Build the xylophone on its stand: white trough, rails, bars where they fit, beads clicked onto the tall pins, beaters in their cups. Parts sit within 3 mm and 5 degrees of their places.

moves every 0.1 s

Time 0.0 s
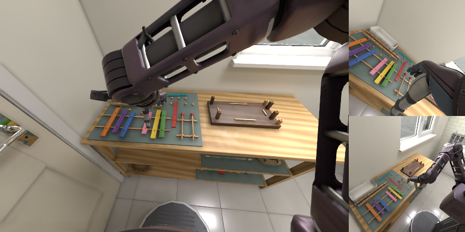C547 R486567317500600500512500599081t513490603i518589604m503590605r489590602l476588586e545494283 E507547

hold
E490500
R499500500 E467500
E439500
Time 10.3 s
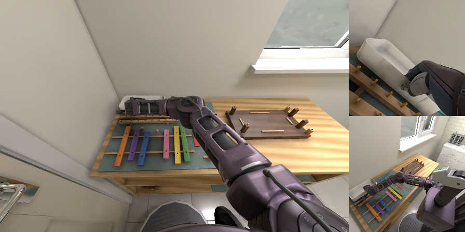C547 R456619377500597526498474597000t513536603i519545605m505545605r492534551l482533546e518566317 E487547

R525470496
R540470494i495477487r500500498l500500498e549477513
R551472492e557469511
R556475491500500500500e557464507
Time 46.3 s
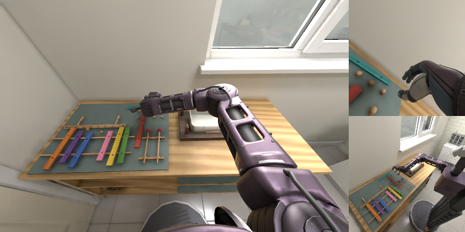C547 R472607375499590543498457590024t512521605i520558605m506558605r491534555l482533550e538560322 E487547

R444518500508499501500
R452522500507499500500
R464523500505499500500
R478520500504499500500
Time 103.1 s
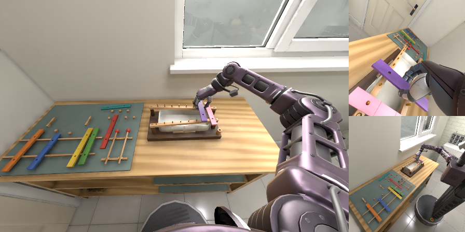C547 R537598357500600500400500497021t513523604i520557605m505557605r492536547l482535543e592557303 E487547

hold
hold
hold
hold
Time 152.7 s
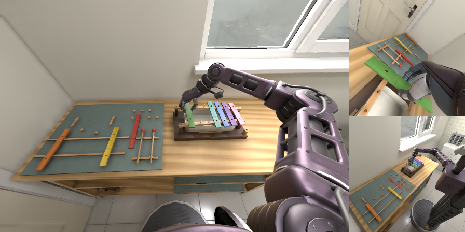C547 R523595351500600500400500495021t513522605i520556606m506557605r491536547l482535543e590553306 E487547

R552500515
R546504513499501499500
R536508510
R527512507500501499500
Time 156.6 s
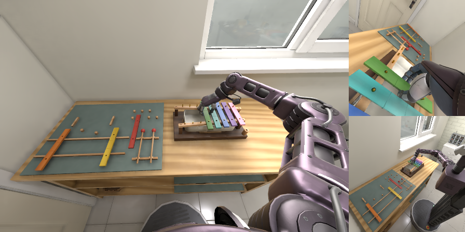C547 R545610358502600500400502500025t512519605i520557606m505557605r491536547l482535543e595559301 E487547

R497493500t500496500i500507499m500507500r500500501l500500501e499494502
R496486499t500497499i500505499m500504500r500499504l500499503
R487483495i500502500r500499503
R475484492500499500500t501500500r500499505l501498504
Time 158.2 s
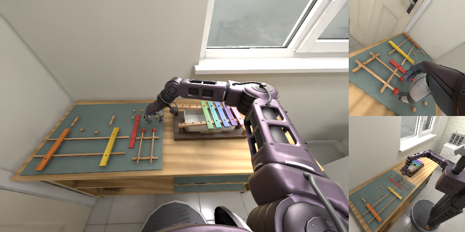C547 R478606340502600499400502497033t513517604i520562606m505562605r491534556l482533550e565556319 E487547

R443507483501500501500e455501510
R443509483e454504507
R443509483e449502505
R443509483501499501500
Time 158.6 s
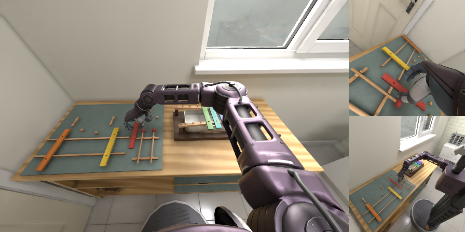C547 R456609333501600500400501497033t513517604i520562606m505562605r491534556l482533550e546556322 E487547

R444510483
R444510483
R447512484
R451513486
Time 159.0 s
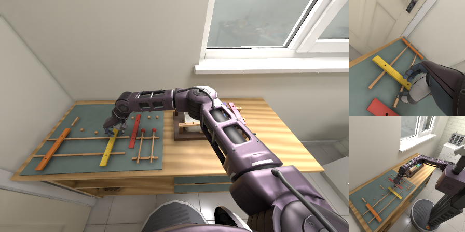C547 R435613327501600500400501496033t513517604i520562606m505562605r491534556l482533550e525559320 E487547

R461512489501500501500
R470511491e472516487
R481510494e482515490
R489509496e490511493
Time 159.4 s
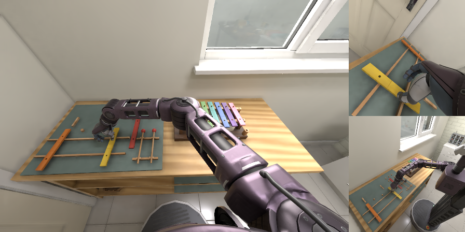C547 R424619324500600500400500496033t513517604i520562606m505562605r491534556l482533550e513566315 E487547

R496505498e496503498
Re499500500
R500500499
hold
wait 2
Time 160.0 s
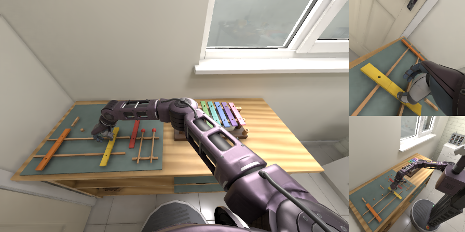C547 R424619324500600501400500496033t513517604i520562606m505562605r491534556l482533550e511566315 E487547

hold
hold
hold
R501500499
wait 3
R500506500
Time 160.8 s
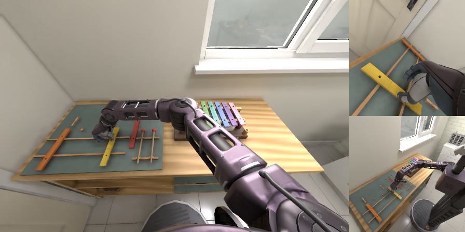C547 R424619324500600501400500496033t513517604i520562606m505562605r491534556l482533550e512566315 E487547

R500514500499500500500
R500521499
R500522499
R500518499
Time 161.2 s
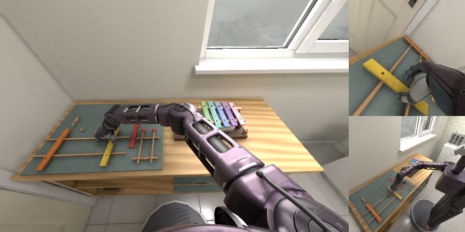C547 R424626324500600499400500496033t513517604i520562606m505562605r491534556l482533550e511571313 E487547

R500512500e500514495
hold
R501502499
hold
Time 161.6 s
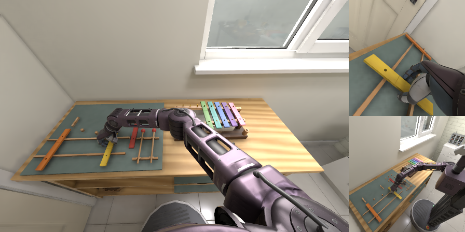C547 R424630324500600500400500496033t513517604i520562606m505562605r491534556l482533550e511575312 E487547

hold
hold
R500500499t500504500i500494499m500495500
R500501499
Ri500494500m500495500
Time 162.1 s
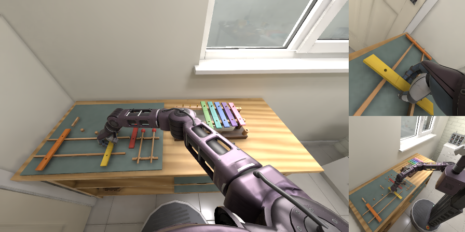C547 R424630324500600500400500496025t513520604i520557605m505558605r491534556l482533550e511575312 E487547

Rt500503500i500496500m500495500
Rt500498500i500501500m500495500
R500498499t500499500i500499500m501500500
R500492499t500506499i499497499m500499499r500500499
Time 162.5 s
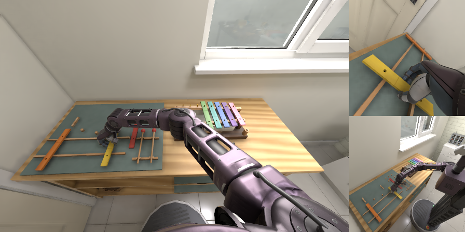C547 R424630324500600500400500496025t513518604i520556605m505556605r491534556l482533550e511575312 E487547

R500484500t501513498i499494499m500497499r500500497l501500498
R505477501t501514497i499493498m500494498
R512473503t501511497i499494499m500494498
R528472507i500495499m500495498r500500498l501500498
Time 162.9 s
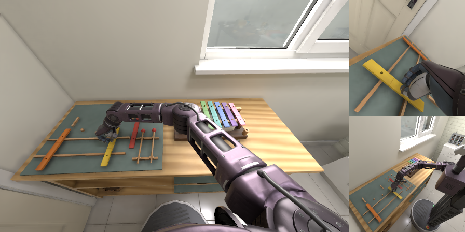C547 R427621325500600500400500496004t514533601i519549604m505550603r491533553l482533548e514571315 E487547

R543474512t499496503i501500502m500498502r500500502l500500502e543483518
R539482511i501500501r500500503
R521491505t499497503i501499501m500499502
Rt500503501i500496500m500495500
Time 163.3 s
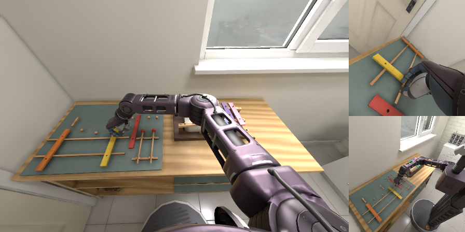C547 R439615329500600500400500496007t513529605i520548605m505548605r492533555l482533550e527566320 E487547

R499500499t500505500m500495500
R499500499500500500500t500506500i500496500m500495500
Rt500506500i500496500m500496500
Rt500505498i499498499m500497498r500500499
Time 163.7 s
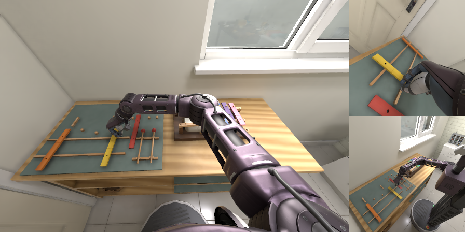C547 R439615329500600500400500496000t513535605i520543605m505543606r491533556l482533550e527566320 E487547

Rt501511496i498495498m499494497r500500498l500500498
Rt501513495i498494498m499494497r500500497l501500498
Rt500506498i500497499m500497499r500500498
R495500497t500500499i501501500m501502500
R488501495t500490501i501510501m501511501r500500501l500500501
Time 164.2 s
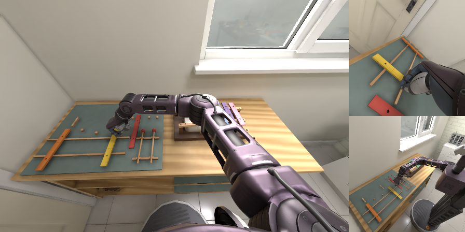C547 R438615329500600500400500496000t513536604i520543605m505542605r492533553l483533548e527566320 E487547

R478503492t500482500i501517500m501517500r500500502
R470505490t500482500i500517500m500517500
R469507490t500488500l500500501
R473508491501500499500i499505500m499505500l500500501
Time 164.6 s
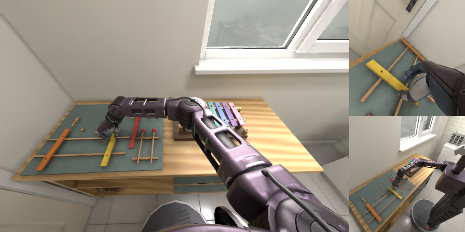C547 R429617325500600499400500496029t513519604i520561605m506560605r492533555l482533549e517568317 E487547

R482507494
R490506496t500499500
R496504498
hold
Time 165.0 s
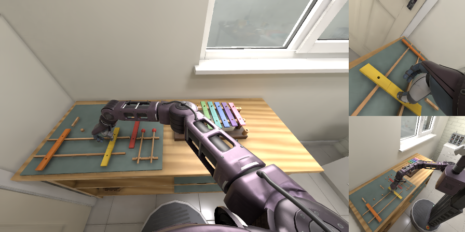C547 R424619324501600500400501496033t513517604i520562605m505562605r492533555l482533550e511569314 E487547

hold
hold
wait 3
R501506499
R503513499500500501500
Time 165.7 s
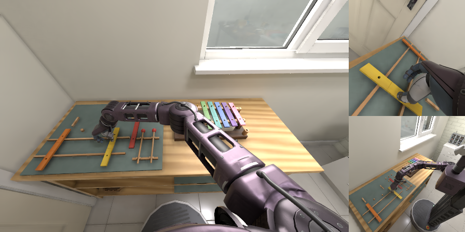C547 R424621324501600500400501496033t513517604i520562605m505562605r492533555l482533550e511569314 E487547

R503520500
R503522500
R501519499
R500512499
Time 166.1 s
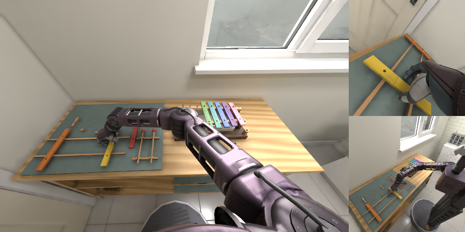C547 R425629324500600500400500496033t513517604i520562605m505562605r492533555l482533550e512574313 E487547

R500505499
hold
hold
hold
R500500499t500505500i500495500m500495500
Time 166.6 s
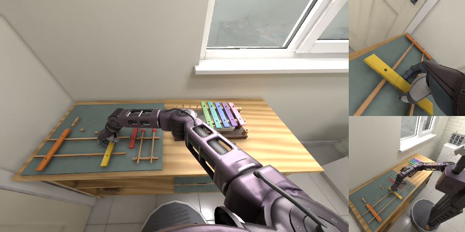C547 R425630324500600500400500496032t513517604i520562605m505562605r492533555l482533550e512575313 E487547

R500501499
Rt500505500i500495500m500495500
Rt500504500i500495500m500495500
Rt500501500i500499500m500499500
R500498499t500505499i500497499m500498499
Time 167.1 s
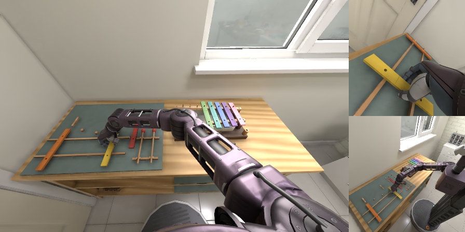C547 R425630324500600500400500496024t513520605i520557606m505557606r492533555l482533550e512576313 E487547

R500492499t501511497i499496498m500496498r500500498l501500498e501492503
R500484500t501514496i499494498m500494497
R505477501r500500497
R512473502i499493499m500493498l501500498
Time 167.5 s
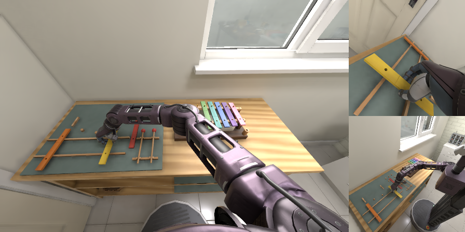C547 R426624325500600500400500496022t513522604i520557605m505556605r492533553l483533548e513572314 E487547

R528472508r500500498
R542473512r500500498l500500498
R553477516r500500498l500500498e554487515
R557480516e555486512
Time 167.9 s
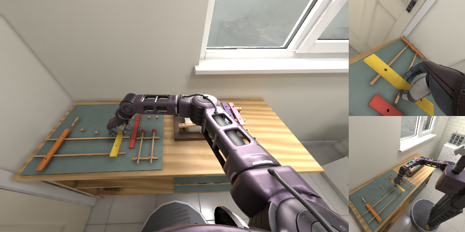C547 R442614330499600501400499496021t513522604i519556606m506556605r492533550l482533545e528567320 E487547

R558482517t501513497i500493498r500500498l500501498
R558484517
R558485517
R559487517r500501499l500501499
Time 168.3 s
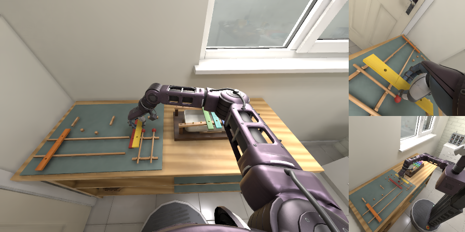C547 R465607337499600501400499496021t513522604i520556605m506556605r492533549l482534544e549563321 E487547

R559487517
R559488517e548492489
R559489516
R559490517m499494498r500501499l500501499
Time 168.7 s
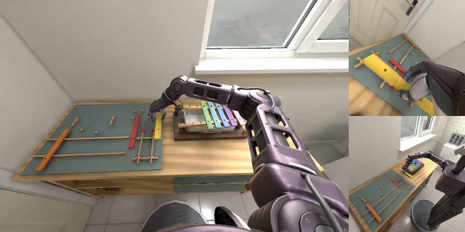C547 R488603343499600500400499496021t513522604i520556605m506556605r492534548l482534543e568560318 E487547

R559491517
R559491517
R559492517
R558493517r499501500e528494483
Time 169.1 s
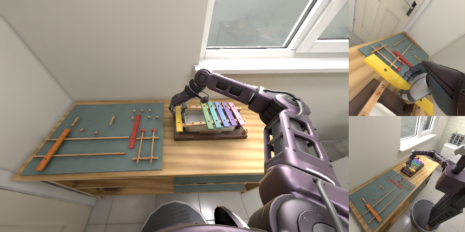C547 R511600350499600500400499496021t513522604i520556605m505556605r492535547l482535542e582560311 E487547

R556495517
R553496516
R545500513
R535503510
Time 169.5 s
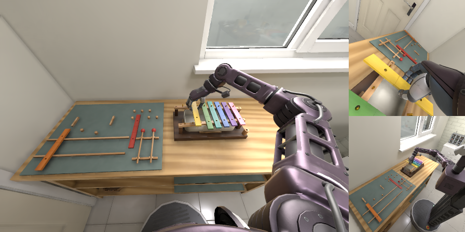C547 R531599357499600500400499496021t513522604i520556605m505556605r491536547l482535542e590559306 E487547

R523505506
R512505503
R504503501
R501501500
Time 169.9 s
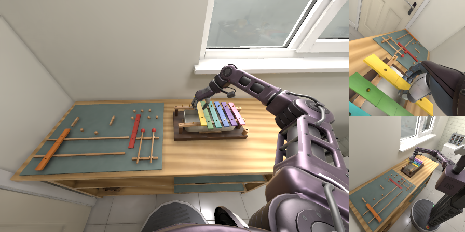C547 R536601358499600500400499496021t513522604i520556605m505556605r491536547l482535542e591560304 E487547

hold
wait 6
R498499499
hold
hold
